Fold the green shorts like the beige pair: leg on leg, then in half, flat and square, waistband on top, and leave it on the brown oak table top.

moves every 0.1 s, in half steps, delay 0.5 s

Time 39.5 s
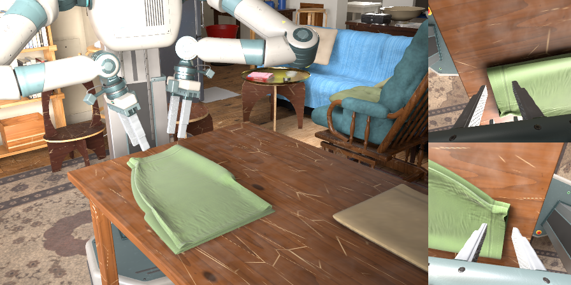C521 R440624569527596510443507582055e344563531 L464623586481596479557493418055e561561601

hold
hold
L500502500
hold
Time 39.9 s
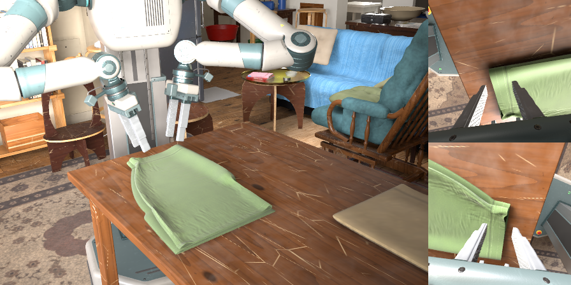C521 R440625570527596510443507582055e344563531 L463625586481596479557493418055e560562601

hold
L499502502
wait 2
R500504500 L499504502
R500508500 L499508502e501490494
R499514502 L499514502
R499520502 L502520501
R501526503499500502500 L502528501
R501532503 L502534501
R501538503 L502538501
R501538503 L502538501
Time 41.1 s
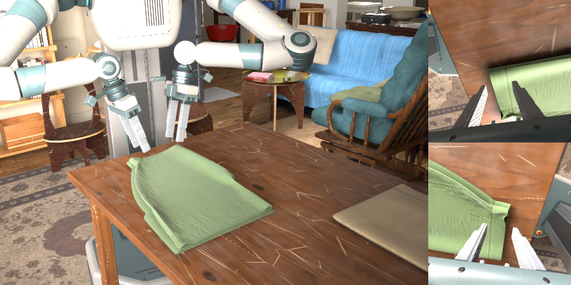C521 R440626569527596510443507582055e344564531 L463626586481596479557493418055e560562601

R501536503 L499534502
R501528503 L499530502
R501522503 L500522500
R499514502 L500514500
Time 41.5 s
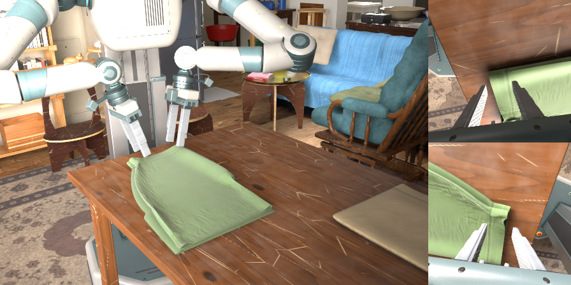C521 R440630570526596510443507582055e344566533 L463630586481596479557493418055e560564603

L499508502
hold
L501504503
R502504501
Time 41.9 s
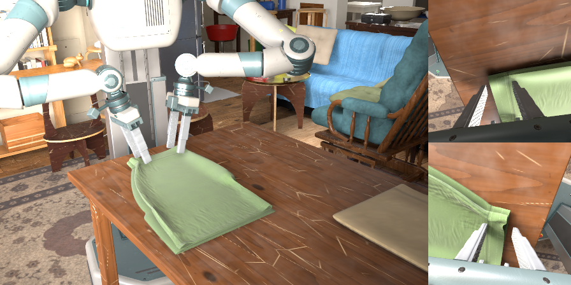C521 R440635570526596510443507582055e343568534 L463635586481596479557493418055e560567605

hold
hold
R500504500500500500496 L500504500500500500496
R503504499500500500491 L501504498500500500490
R504504498 L504504498
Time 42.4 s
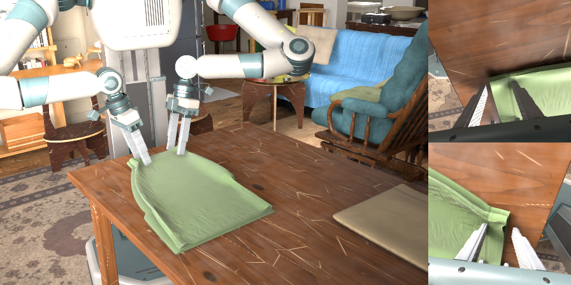C521 R440636570526596510443507582055e343569534 L463636586481596479557493418055e560567605

R504504498502500501495 L504506498502500501495
R505504496 L505506496
R503506495502500501494 L505506496502498501494
R503506495500500500500e505490491 L506506494500498500500
R503506495500500500495 L505506496500500500495
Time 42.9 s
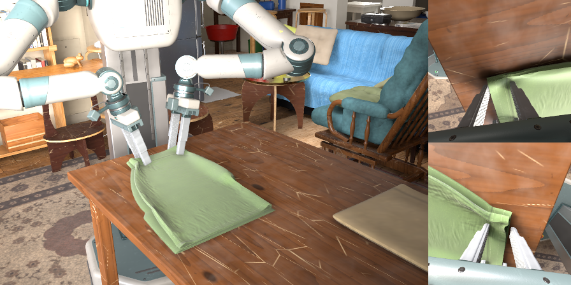C521 R441636569527596510443508582046e343569534 L463636585482596479557493418045e560567605

R505506496 L506506494
R505506496500500500494 L505508496500500500495
R505506496 L506508494
R503508495500500500495 L505508496500500500495
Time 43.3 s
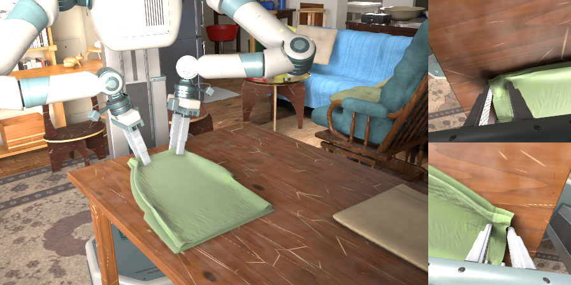C521 R441636569526596510443507582035e344568534 L464636585481596479557493418035e561567605

R504508493 L506508494
R504508493502500501494 L505508496500500500494
R504508493 L506510494
R504508493500500500494 L507510495501500498494e504486493
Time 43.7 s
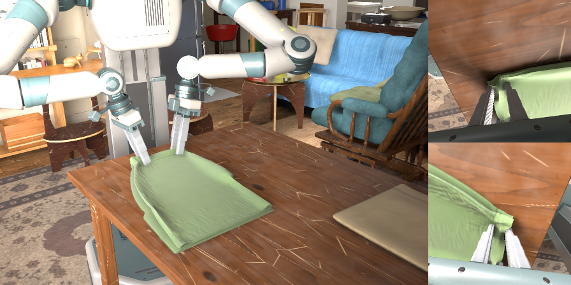C521 R442636568527596510443507582025e344567533 L464636584481596479557493418025e561566605

L508510493
R504510493499502502496 L507510495501500498495
L507510495
R504510493499502502495 L508512498
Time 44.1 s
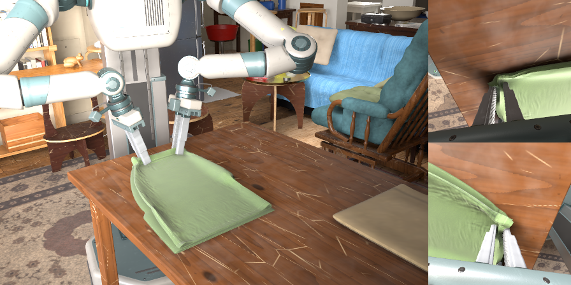C521 R443636567527596510443507582016e345567533 L465636583481596479557493418016e562566606

R502510492499500502495 L508512498
R502510492 L508510498
L508510498501498498495
hold
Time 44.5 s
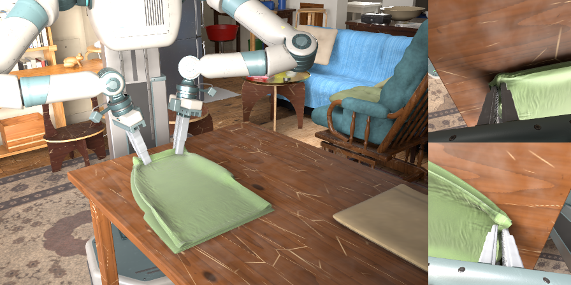C521 R443636566527596510443507582010e345567533 L465635582481596479557493418006e562564605

hold
hold
hold
R500508496 L504508500
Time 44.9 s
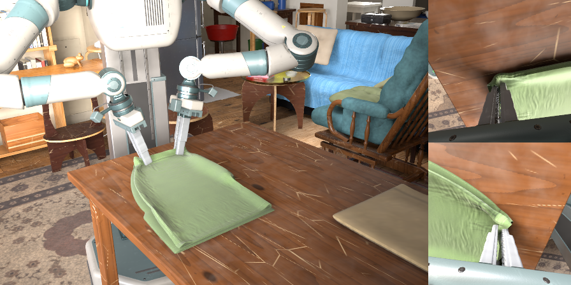C521 R444635565527596510443507582009e346567532 L466636581481596479557493418003e563564605

R500504496 L505504499
R501496494 L506496497
R502486492 L507486495
R507474488 L509472492
R508466486 L513462486
R514454480 L516452481502500501500
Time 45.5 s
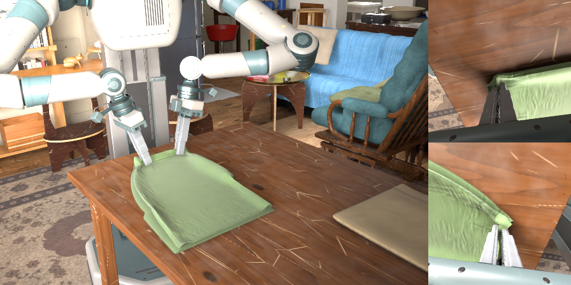C521 R444635565527596511443507582009e346567532 L466636581481596479557493418003e563563605

R518446473 L520446477e523438484
R521440468500500500490 L524440470
R526436464 L527436465
R528434461 L528436461
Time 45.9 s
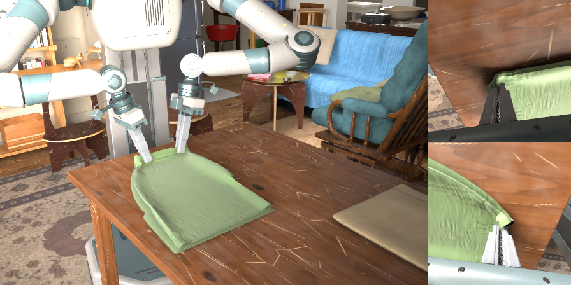C521 R445632563526596510443507582005e347565531 L468632579481596479557493418003e564561604

R529436459 L530436460
R530438457498500499500e526448471 L532440456
R531442455 L532442456502500501500
R531444455 L532444456
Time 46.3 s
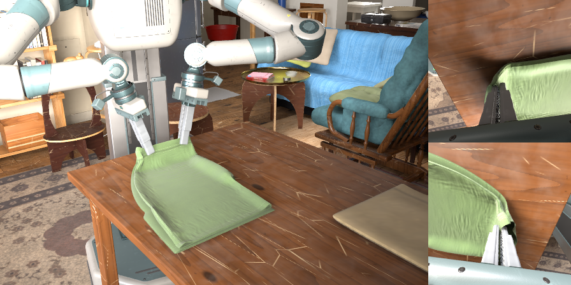C521 R449622558527596510443507582005e350559527 L471622574480596479557494418003e567552602

R532444454 L532446456
R532446454 L534446453
R534448450 L535448451e514436499
R535448448 L536448449e515440502
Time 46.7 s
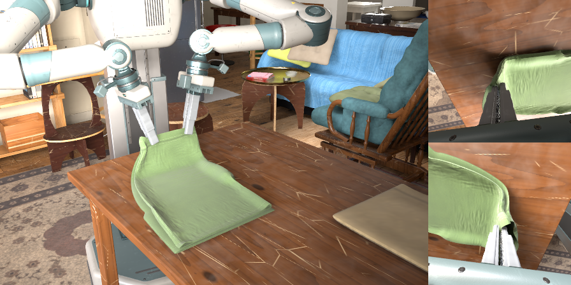C521 R453612551527596510443508582005e354552522 L476612567480596480557494418003e571542602

R536450447 L537450448501500498500
R538450446 L540450447
R539452444 L541452445502500501500
R538456446 L541456445
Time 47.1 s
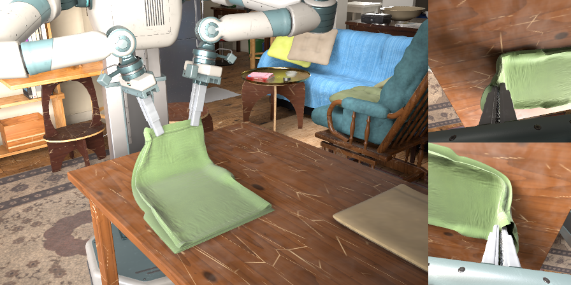C521 R459603543527596510443508582005e358546519 L481603559480596480557495418003e574533602

R537460445 L538460446
R534466450 L535466451
R528474456498500499500 L532474456
R524480463 L526480464
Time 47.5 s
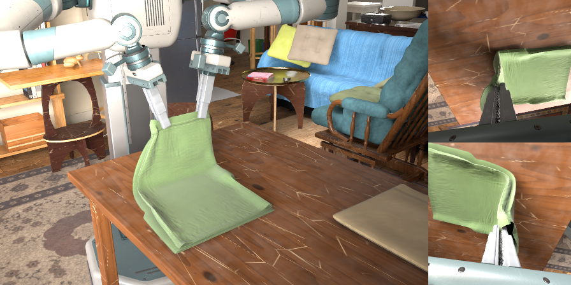C521 R465595535527596510443507582005e363541517 L488595550480596481557496418003e576525603

R519486472 L522486471
R515490479 L516492481
R508496486 L513498486501500498500
L506500494
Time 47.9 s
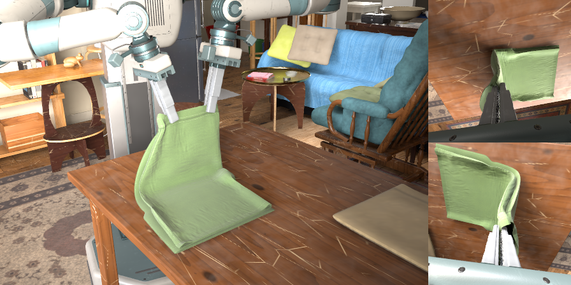C521 R471589526527596510443507582005e369536515 L494589542479596482557497418003e577522603

hold
hold
hold
hold
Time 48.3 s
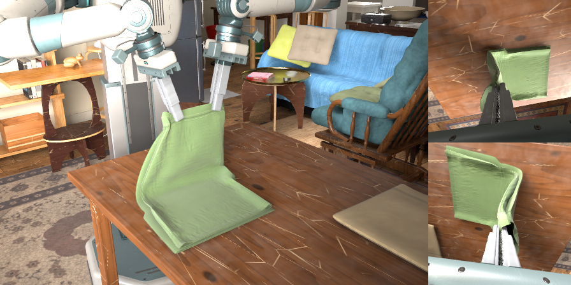C521 R474587522527596510443508582005e371535514 L497586538479596482557497418003e577520603

hold
hold
hold
hold
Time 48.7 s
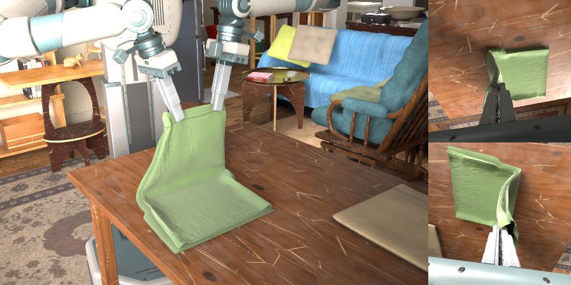C521 R474587521527596510443508582005e372535514 L497586537479596482557497418003e577520603

hold
hold
hold
hold
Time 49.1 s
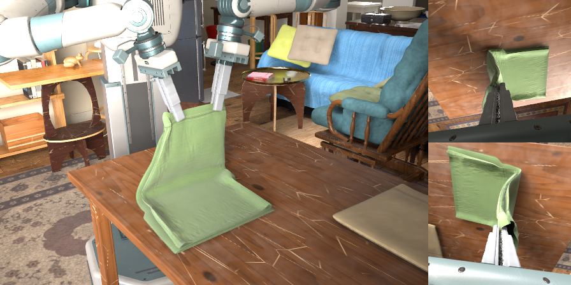C521 R474587521527596510443508582005e372535514 L497586537479596482557497418003e577520603

hold
R500502500 L502502501
R502502497 L504504498
R506504490 L508504491e499492497
R509506484 L511506485e495492493
R514508476 L515510479502500501500e495492493
R519512472 L521514473e493500492
R524516463 L526518464
R527524458 L530524460502500501500
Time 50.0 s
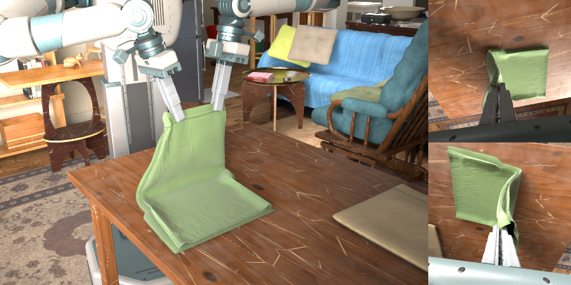C521 R475587521527596510443508582005e372535514 L497586536479596482557497418003e577520603

R530530453499502502500 L532530454
R532534449 L534534450503498502500
R534538446 L535538448
R534540446500500500500 L535540448504500500500
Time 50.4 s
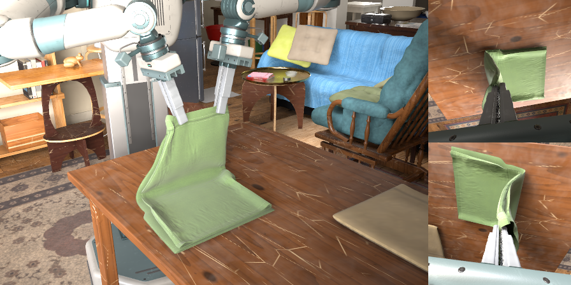C521 R477588517527596510443508582005e375535514 L500588532478596483557498418003e576520602

R533542447 L534542450
R531542451500500500500 L533544452503500502500
R530544453 L532546454
R529546454499500502500 L531548455503498502500
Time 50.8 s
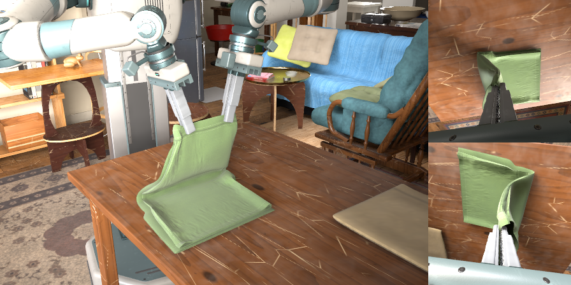C521 R482593509527596510443507582005e381537515 L505592525477596484557500418003e574523600

R529548454 L530550457
R528550456 L530550457503500499500
R527550458500500500500 L529550459502500501500
R524552459 L528552461503500502500
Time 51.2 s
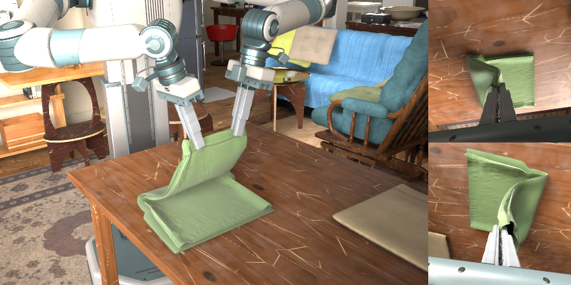C521 R488599500526596511443506582005e389539516 L511599516476596486557503418003e571527597

R524552459500500500500 L527554462503500502500
R523554460 L524556463
R522556462499502502500 L523560465502500501500
R520558465499502502500 L522560466502500501500
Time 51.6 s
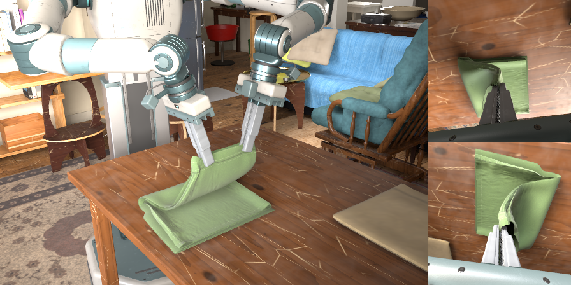C521 R493607493526596512443505582005e398542518 L516606509475596488557505418003e567532593

R518556469 L520558470
R515552474499500502500 L517554475503500499500
R512546479 L514548480503500499500
R509542484 L511542485
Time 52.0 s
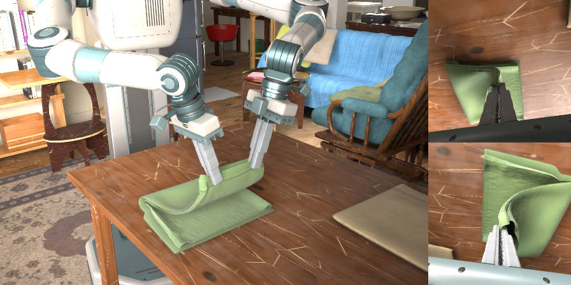C521 R498616486526596513442505582005e408544521 L520615502473596490557507418003e562537589

R504536489 L506536490
R501528494500500500500 L504528493502500501500
R499520497 L502520497
R497512501 L503514499
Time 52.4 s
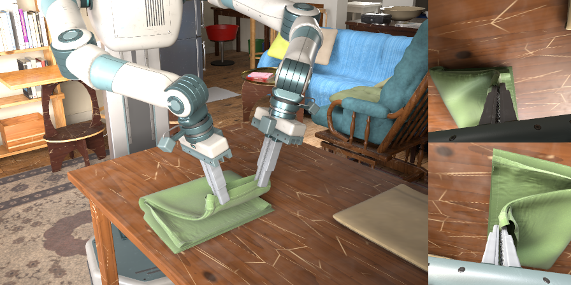C521 R501625481525596513443504582005e420546526 L523624497472596491557509418003e555542585

hold
L499504502
hold
hold
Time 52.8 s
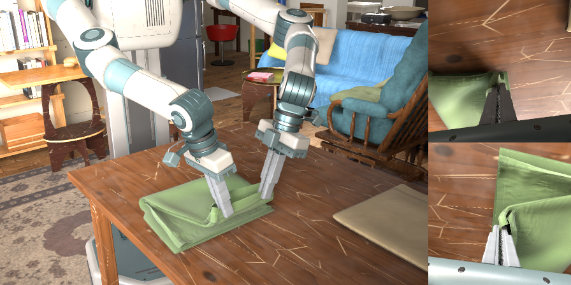C521 R503631478525596514443503582005e431546532 L524630495472596493556510418003e551544582

hold
hold
hold
R496500502497500501510 L500500500499500497510
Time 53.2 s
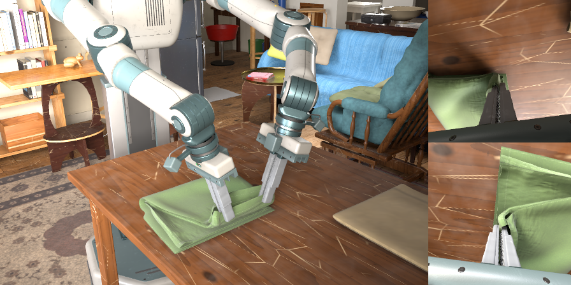C521 R503632478525596514443503582005e434545533 L525631495471595493556511418003e550545582

R499500497495500497522 L505500496498500496522
R504498493493500496500 L508500491496500495500
R505498491491500495512 L508498486493500496513
R509496489489500491500 L507498483491500495500
R511496485487500490500 L513496482490500494500
R511498481485500489500 L515498479489500491500
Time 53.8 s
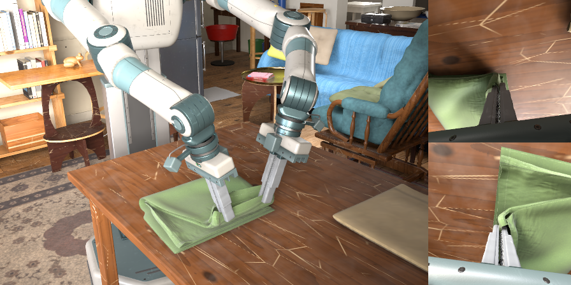C521 R503632478525596513443504582026e434545534 L525631495472596493557510418021e550545582

R514498480485500489500 L516498477489500491500
R516498477484500488500 L517498475487500490500
R517496475482500487500 L518498473487500490500
R515492474482500487500 L518492473486500492500
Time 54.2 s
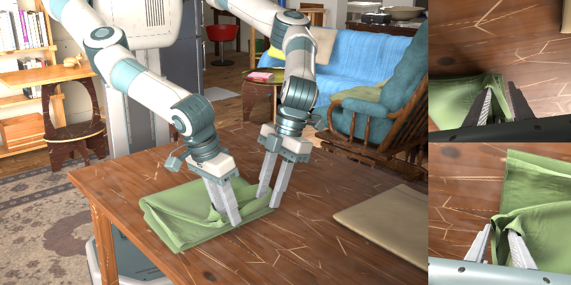C521 R505632475528596508443510582039e428547531 L527631492474596489557506418038e550544582

R516486477484500488500 L518488473486498492500
R515476479485500489500 L516478477488498493500
R513466482487500490500 L514466480489500491500
R508452486491500492500 L511452485
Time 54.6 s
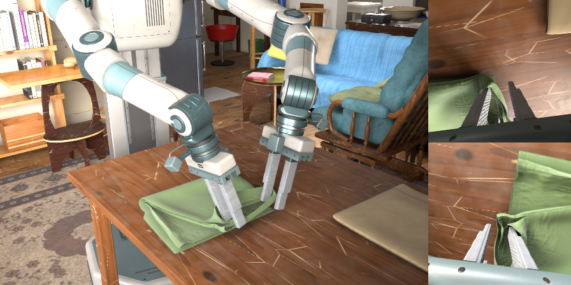C521 R507631471533594500444520580039e424548529 L530631488479596483557498418038e550544582

R504442493494500494500 L505440491
R498432499498500499500 L500434500
R496434507502500501500 L496434507502500501500
R493450508 L495450509
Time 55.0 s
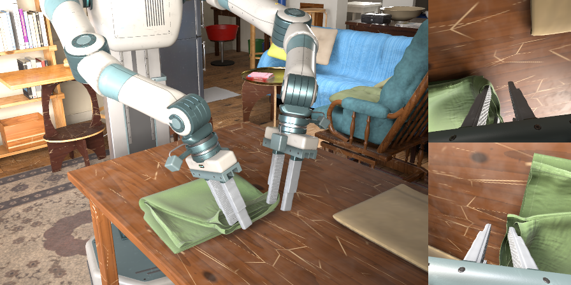C521 R510629467539592492445530578039e420549527 L533628483483596476557490419038e551542582

hold
R497492505
hold
hold
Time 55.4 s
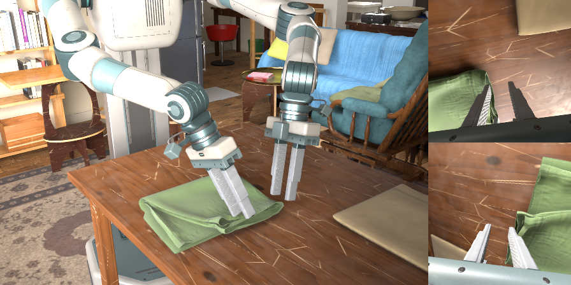C521 R511620465541590489446534577039e416544524 L534619482485595474556487419038e555536583

hold
R496498502
R494496503 L496500502
hold
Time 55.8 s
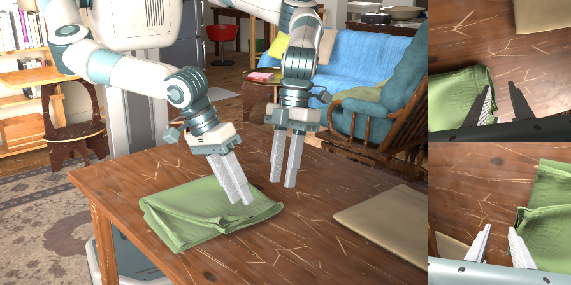C521 R511615466541591490446533577039e414543523 L533614483485596475556488418038e555535583

hold
hold
hold
R495498504500500500503 L497500505
R493494505500500500505 L494500510500500500503
